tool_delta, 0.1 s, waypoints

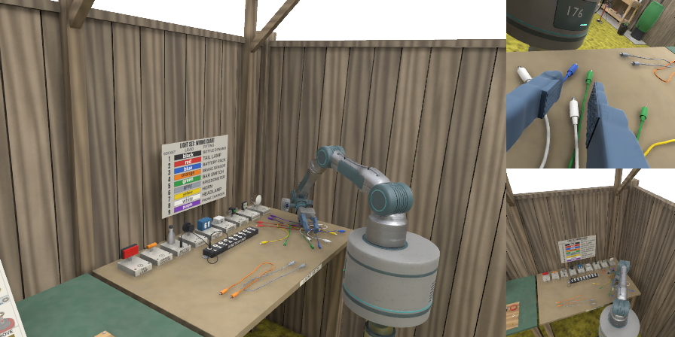R 308 725 1781, 12 37 -92, -98 -13 -18, 34. Base. Camera 1619, 1 23 97, 100 -5 0

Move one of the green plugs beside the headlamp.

R501500499500500501500 B500499500
